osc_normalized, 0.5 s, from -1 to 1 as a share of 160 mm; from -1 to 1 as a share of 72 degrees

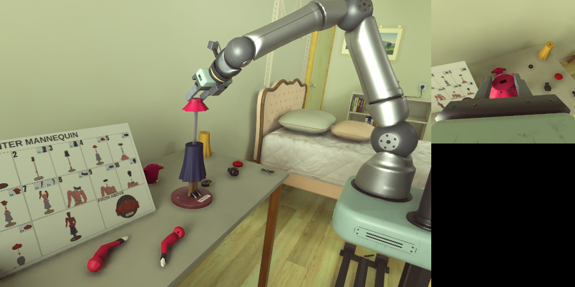R 603 198 365, 74 -21 -63, -27 -96 0, 49. Base. Camera 76 945 487, 49 -82 -29, -85 -53 7

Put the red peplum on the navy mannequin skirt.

[0.002, 0.002, -0.466, 0.000, 0.000, 0.000, 0.16, 0.000, 0.000, 0.000]
